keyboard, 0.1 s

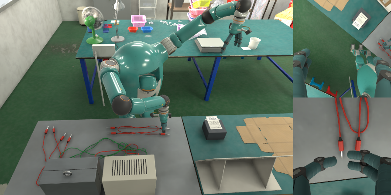R 132 989 848, 9 100 -1, 7 1 100, 19, tips 0 -19 130, 12 17 131, -12 18 131. L 501 531 1080, 0 100 0, -79 0 -61, 126, tips 0 75 145, 12 -74 147, -12 -74 147. Base. Camera 1052, 1 65 76, 100 -2 0

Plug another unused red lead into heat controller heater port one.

R> a3 f13 s1 x1
